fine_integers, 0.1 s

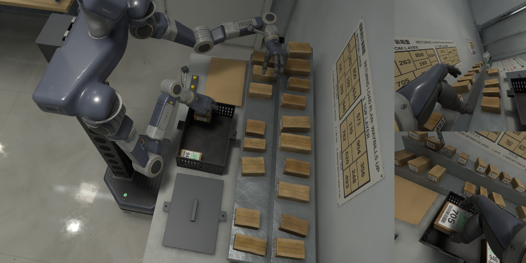R 352 89 167, 3 27 -96, 100 -5 2, 70, tips 16 6 124, 23 90 125, 6 90 126, -10 43 56, -22 42 51. L 610 226 287, 0 -72 -69, -45 62 -64, 90, tips 15 6 124, 23 -99 125, 7 -99 126, -10 -40 66, -22 -39 59. Base. Camera 448 -649 1312, -8 47 -88, 98 18 0
35183,8863,16688,-21306,-20367,-3099,6953,1590,569,12409,2329,9016,12518,617,9028,12559,-1037,4270,5618,-2201,4186,5111,61026,22626,28710,6393,-26588,11332,9025,1464,610,12435,2335,-9919,12498,651,-9912,12555,-973,-3994,6557,-2154,-3881,5911,0,0,0

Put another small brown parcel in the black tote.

34724,9247,12736,-21348,-20390,-2889,5468,1695,1948,12342,2279,8247,12561,653,8550,12532,-1072,4226,5579,-2146,4140,5135,61845,24213,28616,6119,-28337,10544,8971,1471,601,12438,2332,-9925,12495,646,-9922,12554,-977,-3985,6557,-2111,-3889,5838,-3,14,3
